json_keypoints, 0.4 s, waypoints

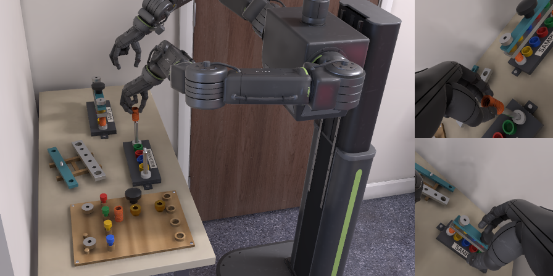R 494 -310 214, 0 0 -100, 100 0 0, 40, tips 13 13 104, 20 66 105, 5 66 105, -9 34 55, -18 32 50. L 493 -174 132, 0 0 -100, -97 26 0, 13, tips 13 -25 104, 20 -51 106, 5 -51 105, -9 -36 47, -18 -35 43. Base. Camera 666 1125 856, -25 -81 -53, -96 27 4
{"right": {"points": [493.5, -310.3, 334.3, 464.0, -310.5, 214.2, 524.1, -310.2, 214.4], "thumb": [12.7, 13.0, 104.5], "index": [19.6, 65.6, 105.1], "middle": [5.4, 65.8, 104.9], "ring": [-8.6, 33.9, 55.4], "little": [-17.7, 32.5, 49.8]}, "left": {"points": [492.4, -174.2, 251.7, 476.9, -169.8, 131.7, 508.9, -178.3, 131.8], "thumb": [12.9, -25.4, 104.2], "index": [20.4, -51.0, 105.5], "middle": [4.6, -51.2, 105.0], "ring": [-8.9, -35.8, 46.8], "little": [-18.3, -34.8, 42.9]}, "base": [0.0, 0.0, 0.000]}

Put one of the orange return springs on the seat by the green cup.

{"right": {"points": [493.6, -310.5, 334.2, 463.9, -310.7, 214.1, 524.3, -310.5, 214.3], "thumb": [12.8, 12.7, 104.5], "index": [19.6, 65.8, 105.1], "middle": [5.4, 66.0, 104.9], "ring": [-8.8, 34.0, 55.4], "little": [-17.1, 32.5, 50.3]}, "left": {"points": [492.7, -173.8, 191.1, 483.0, -170.9, 71.1, 502.7, -176.1, 71.2], "thumb": [15.0, -40.8, 99.4], "index": [18.6, -41.9, 102.6], "middle": [4.5, -44.4, 102.3], "ring": [-9.1, -36.1, 46.5], "little": [-17.7, -34.0, 43.5]}, "base": [0.0, 0.1, 0.000]}
